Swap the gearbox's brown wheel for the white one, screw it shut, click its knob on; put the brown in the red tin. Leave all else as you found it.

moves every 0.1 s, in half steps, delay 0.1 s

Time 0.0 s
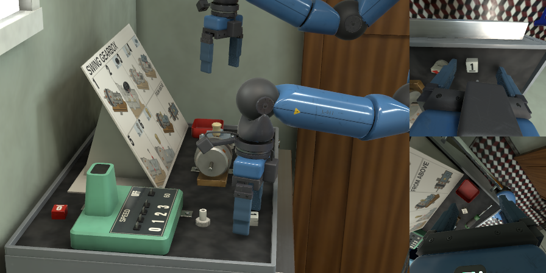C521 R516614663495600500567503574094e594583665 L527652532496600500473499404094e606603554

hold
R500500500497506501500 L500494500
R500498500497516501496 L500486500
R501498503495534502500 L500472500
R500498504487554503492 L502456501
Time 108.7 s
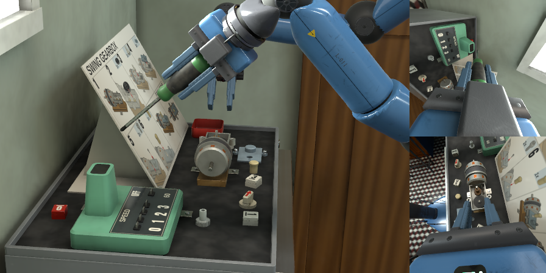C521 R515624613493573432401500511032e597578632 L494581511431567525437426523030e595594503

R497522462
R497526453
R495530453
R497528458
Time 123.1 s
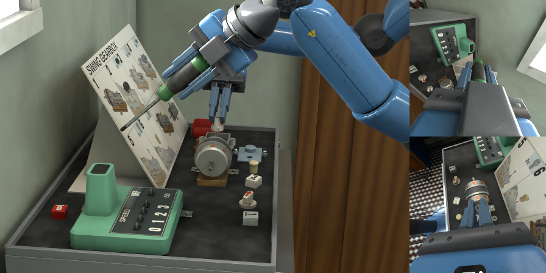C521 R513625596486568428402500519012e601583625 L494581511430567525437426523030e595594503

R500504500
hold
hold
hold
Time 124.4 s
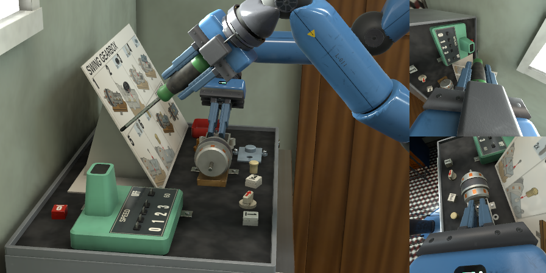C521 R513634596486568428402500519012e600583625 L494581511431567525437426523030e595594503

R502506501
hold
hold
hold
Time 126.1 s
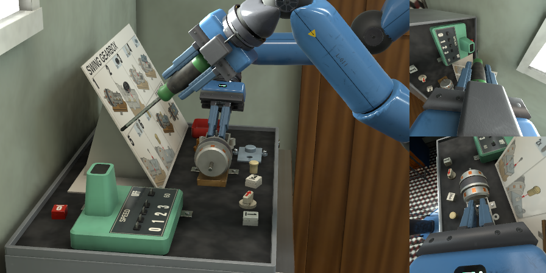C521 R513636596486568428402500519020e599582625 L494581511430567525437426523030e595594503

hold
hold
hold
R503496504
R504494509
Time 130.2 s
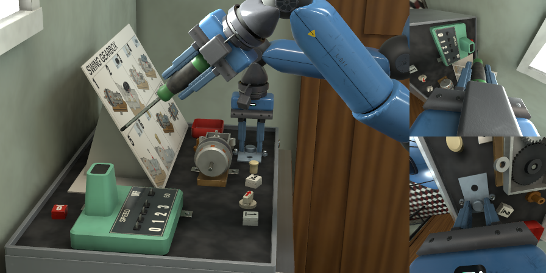C521 R534652621500600500401500510030e614594617 L494581511430567525437426523030e595594503

hold
hold
hold
R500504500500500500470
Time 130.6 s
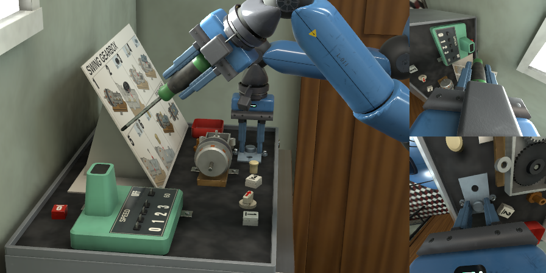C521 R534652620500600500401500510030e614594617 L494581511430567525437426523030e595594503

hold
hold
hold
hold
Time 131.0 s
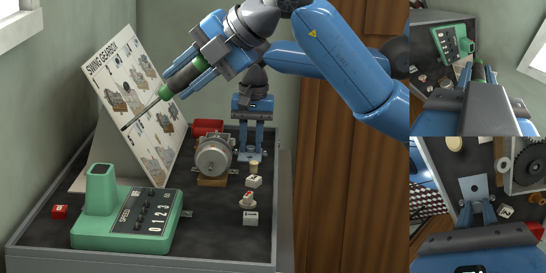C521 R534652620500600500401500510025e614594617 L494581511430567525437426523030e595594503

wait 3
R500502500
R500496500
R502486501
R503476499
R505470496
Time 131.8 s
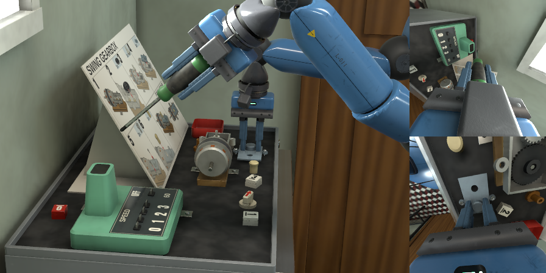C521 R534650621500600500401500510025e614594617 L494581511431567525437426523030e594594503

R508466493
R515466488
R520466483
R516466481
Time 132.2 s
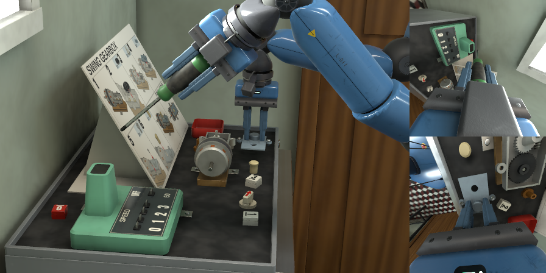C521 R536643618500600500401500510025e615595616 L494581511430567525437426523030e594594503

R505464480
R490464479
R473464477500498500500
R453466478
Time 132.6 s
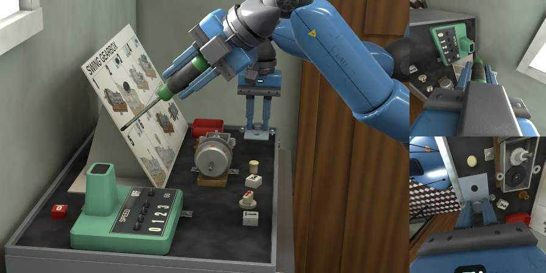C521 R536635614500600500401500510025e615595615 L494581511430567525437426523030e594594503

R437466479
R429468480
R432472483
R446480488
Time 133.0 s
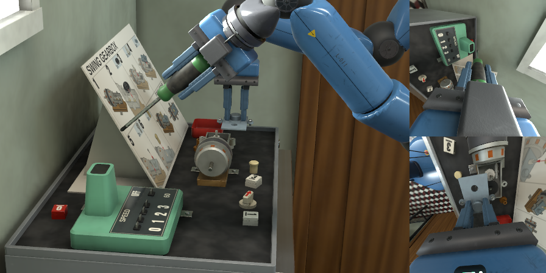C521 R522628609500600500400500510025e602586612 L494581511430567525437426523030e595594503

R462488490
R480496495
R492502498
hold
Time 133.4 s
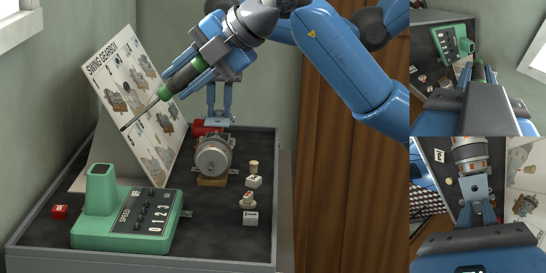C521 R515626607500600500400500509025e594578611 L494581511431567525437426523030e595594503

R500502500
hold
hold
hold
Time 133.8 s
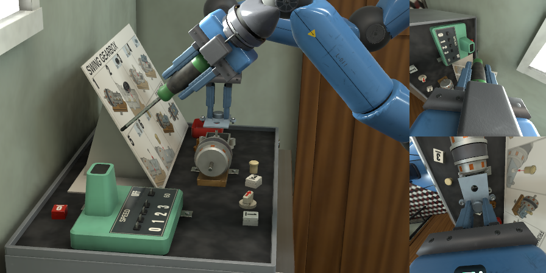C521 R514627607500600500400500510025e594577611 L494581511431567525437426523030e595594503

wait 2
R502502501
R502508501
R500516500
R500522500
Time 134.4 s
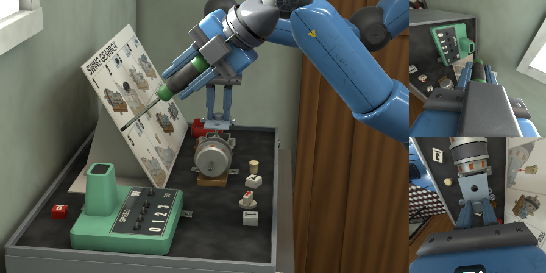C521 R514629608500600500400500510025e594578611 L494581511430567525437426523030e595594503

R500520500
R500516500
R502512501
R502510501
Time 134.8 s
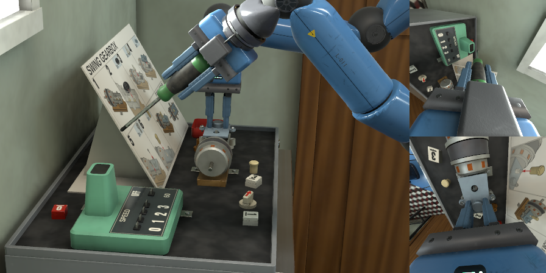C521 R514633607500600500400500510025e594578611 L494581511431567525437426523030e595594503

R500508500
R500504500
hold
R502500501
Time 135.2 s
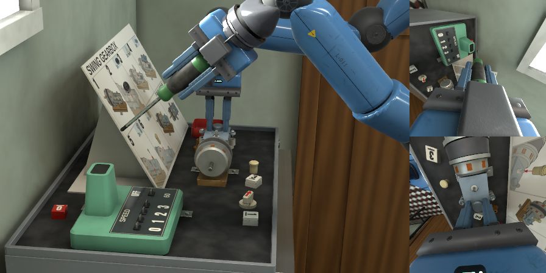C521 R514635608500600500400500510025e594578611 L494581511430567525437426523030e595594503

hold
hold
hold
R501500498
R501502498
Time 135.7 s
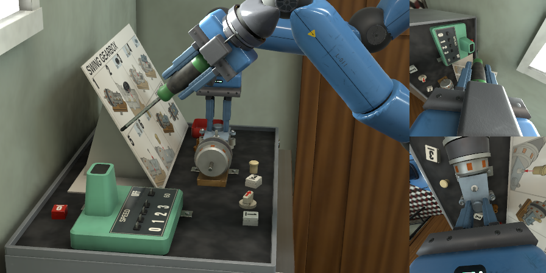C521 R514635608500600500400500510025e594578611 L494581511430567525437426523030e595594503

R500506500
R500508500
R500508500
R502508501
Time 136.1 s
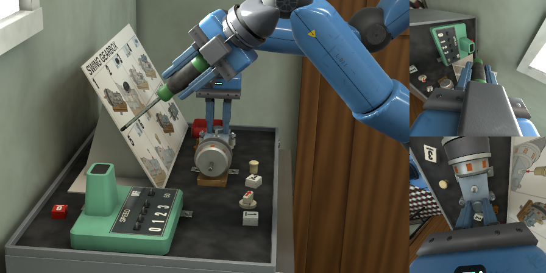C521 R514636608500600500400500510025e594578611 L494581511430567525437426523030e595594503

R502506501
R502506501
hold
hold
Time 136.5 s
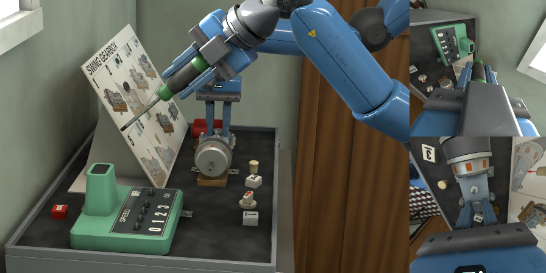C521 R514637608500600500400500510025e594578611 L494581511430567525437426523030e595594503

hold
R500500500
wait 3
R500500500500500500510
R500500500500500500507
hold
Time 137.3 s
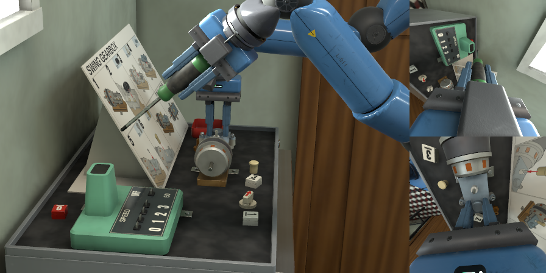C521 R514637608500600500400500510025e594578611 L494581511430567525437426523030e595594503

hold
hold
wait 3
R502496501 L498500513504498502500
R502492501 L494500529508496502500
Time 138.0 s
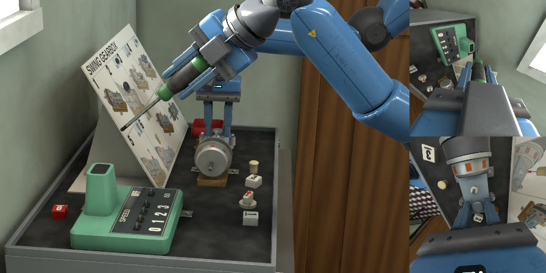C521 R514637608500600500400500510032e594578611 L494581511430567525437426523030e595594503

R500484500 L490502551513494500500
R502478501 L486504571521490499500
R505476503495504504500 L485506587523488494500
R512478506490510511500 L490508594525486490500
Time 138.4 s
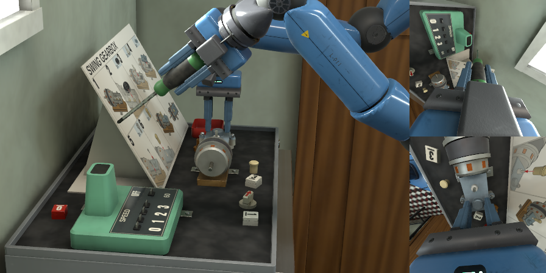C521 R514634608500600500400500510032e594578611 L492582521429564528436424511030e595595507

R521486511485518517500 L498510597522484487500
R530492511476524521504 L507514598521484481500
R537498515469530527500 L516514600520484474500
R543502517463536528506 L524518602518482469500
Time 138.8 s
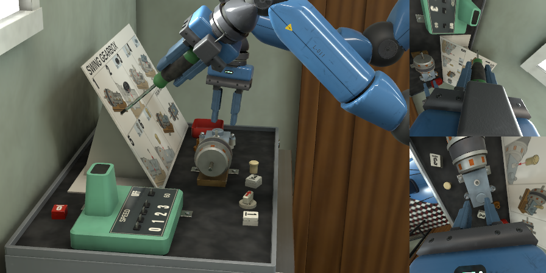C521 R518631609487598489403490523032e605588615 L490585543433567531428432490030e593594515

R545504518457536527500 L527520601515480465500
R543502517453534526500 L529520602512478463500
R543502517452532525500 L531520599509478464500
R544502520451530522504 L534520596507478463500
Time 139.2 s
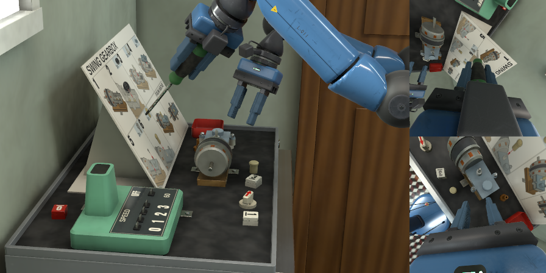C521 R528631613461586466416483552038e627601620 L496589566447579531415455471030e589589527

R542500519450528519500 L539520591501476462500
R539498515453524517500 L544522585493474461500
R529498513464516513500 L551522580488474458500
R518500509478510509500 L556522576483474458500
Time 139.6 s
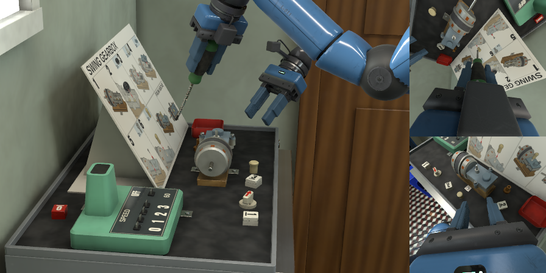C521 R537631617441562449432494573042e646606620 L505595586468592522413481454030e585580540

R509500505489504504500 L558522567478474460500
R502500501 L555520559476476463500
L544512542481482472500
L529506526487490482500
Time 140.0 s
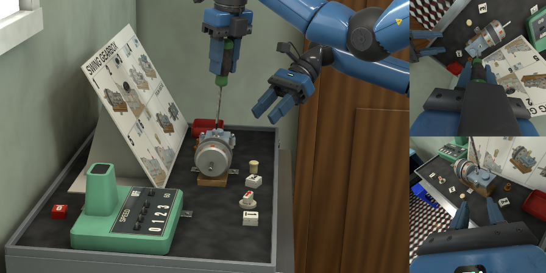C521 R540631619436554446435500576042e651607619 L516599600492600505419497441030e581566554

L515502510495496493500
hold
L501498498
hold
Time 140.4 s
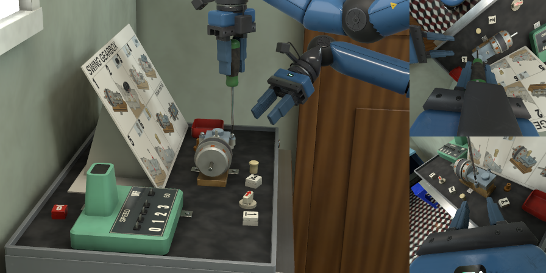C521 R540631619436554446435500576042e650607619 L521601605503600496424500435030e580561559

hold
hold
hold
L500504500
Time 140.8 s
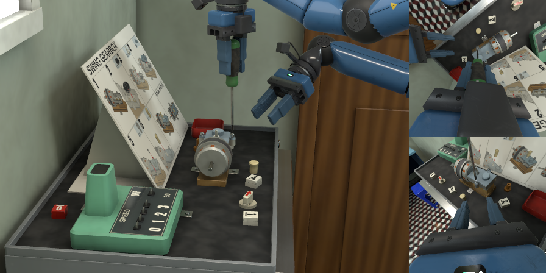C521 R540631619436555446435500576042e650607619 L521601605503600497424500436030e580561558

L501508498
L501512498501498498500
L501514498501502498500
L503510499501520498500
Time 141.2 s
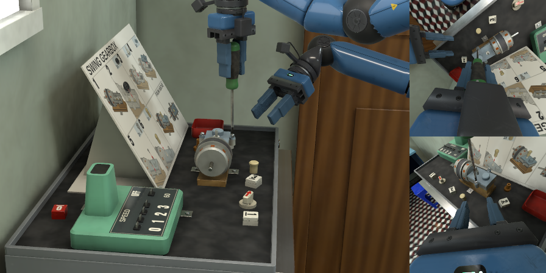C521 R540631619436555446435500576042e650607619 L521602605504600497424501435030e580561558

L504512500501544498500
L504514500504572497500
L504514497505594496500
L503514499504608493500
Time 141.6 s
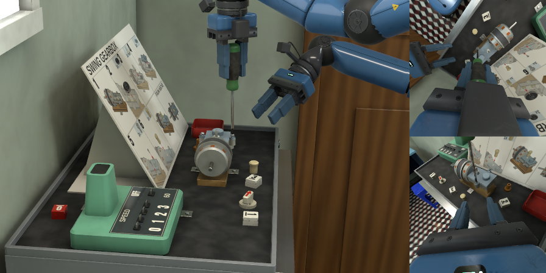C521 R540631618436554446435500576042e650607619 L522603605503600497407501463030e580562558

L503514499504614493500
L503514499504616493500
L503514499504612493500
L503512499503600495500
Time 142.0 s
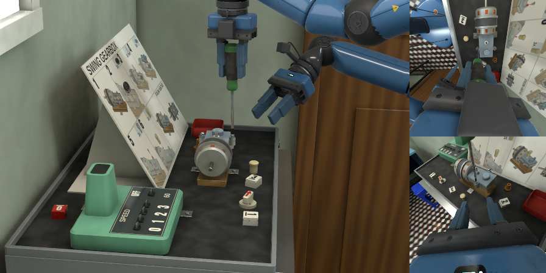C521 R540631618436555446435500576042e650607619 L521603605503600497411504545030e580562558

L503510499503582495500
L503508499500548496500
L503508499499516497500
L503508499499504497500
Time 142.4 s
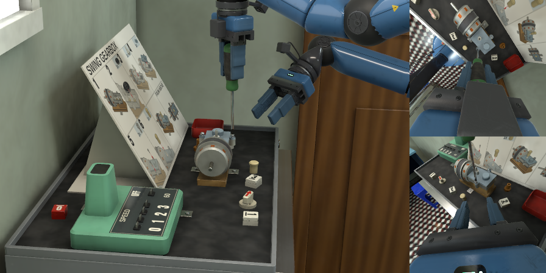C521 R540631619436555446435500576042e650607619 L521603605503600497451504587030e580562558

hold
hold
L501508498501520498500
L501508498502546496500
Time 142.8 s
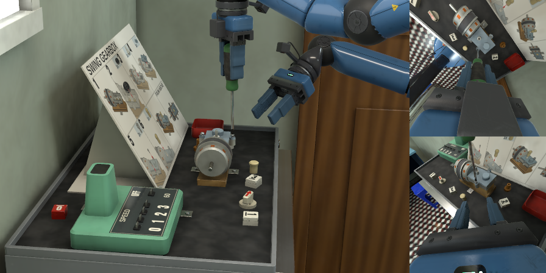C521 R540631618436555446435500576042e650607619 L521603605503600497453504588030e580562558

L503510499502574496500
L504512497503596495500
L504512497503608495500
L504512497503614495500
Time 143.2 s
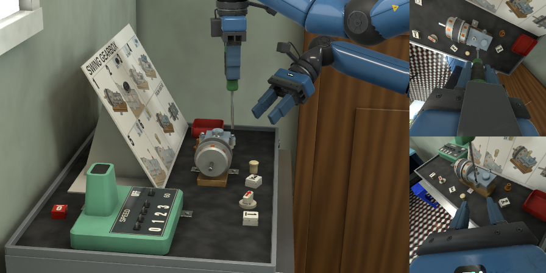C521 R540631618436554446435500576042e650607619 L521603605503600497503503600030e580562558

L503512499503616495500
L501512498503618495500
L501512498503618495500
L502512496503616495500
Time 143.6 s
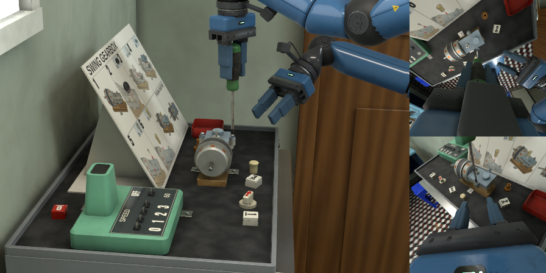C521 R540631618436554446435500576042e650607619 L522603605503600497579499561030e580562558

L501512498503616495500
L501512498503616495500
L501512498503618495500
L502510496505614496500
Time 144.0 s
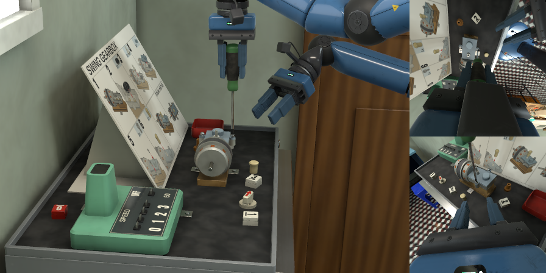C521 R540631618436554446435500576042e650607619 L522603605504600497597496477030e580562558

L501510498505602496500
L500508500502584496500
L500506500501548498500
L500506500501516498500
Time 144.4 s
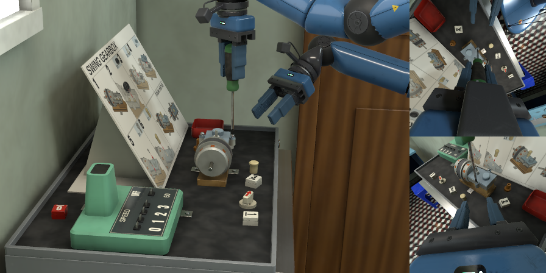C521 R540631618436555446435500576042e650607619 L522603605504600497554495416030e580562558

hold
hold
L500498500500496500500
L500490500500490500500
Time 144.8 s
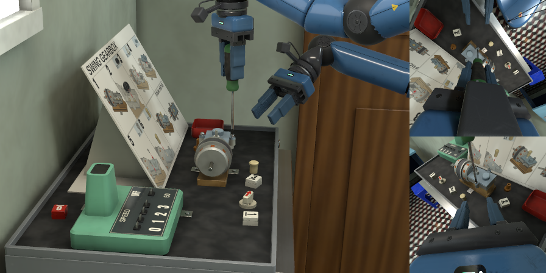C521 R540631618436555446435500576042e650607619 L522603605504600497548495412030e580562558

L499488502500478500500
L502492501497462501500
L503496499496434503500
L502498501496408503500
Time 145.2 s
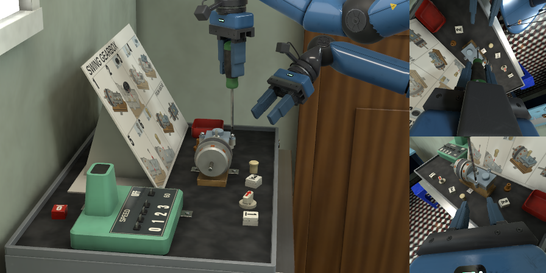C521 R540631619436555446435500576042e650607619 L521602605504600497563495422030e580561558

L500500500496392503500
L499498502495386504500
L499498502495386504500
L500498500495386504500
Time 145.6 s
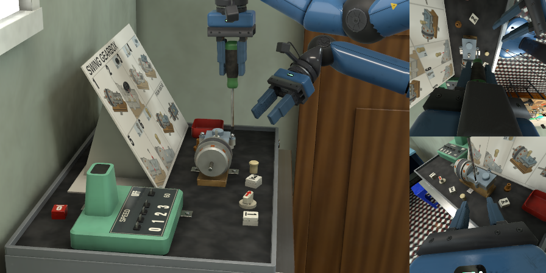C521 R540631619436555446435500576042e650607619 L521602605504600497599496490030e580561558

L500500500495386504500
L502500501496384503500
L500498500496384503500
L498498499495386504500
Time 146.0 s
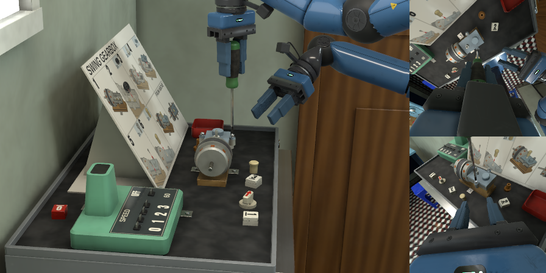C521 R540631619436555446435500576042e650607619 L521602606504600497571499571030e580561558

L500498500495386504500
L500500500496384503500
L501500498496384503500
L501498498495384504500
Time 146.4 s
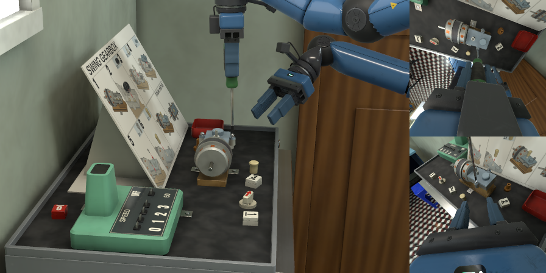C521 R540631619436555446435500576042e650607619 L521602606504600497490503599030e580561558

L501498498495386504500
L500498500495386504500
L501500498495384504500
L501500498495384504500
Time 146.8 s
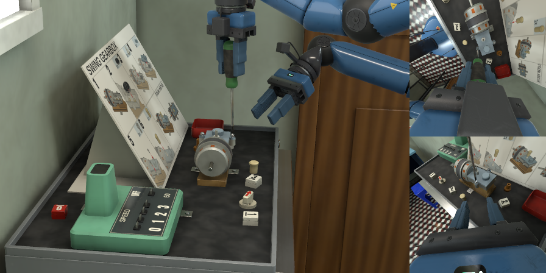C521 R540631619436555446435500576042e650607619 L521602605504600497416505555030e580561558

L501498498496386503500
L500498500496388503500
L500500500495400504500
L503502499496418503500
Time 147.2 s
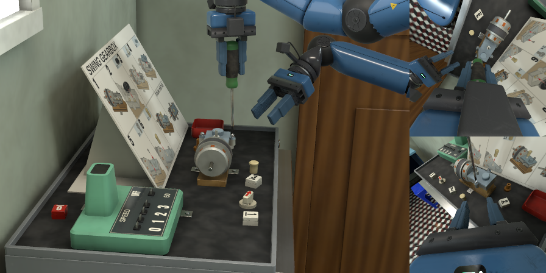C521 R540631619436555446435500576042e650607619 L521602605504600497402503480030e580561558

L503508499497452501500
L502512496500488500500
L504510497500518500500
L504510497501544498500
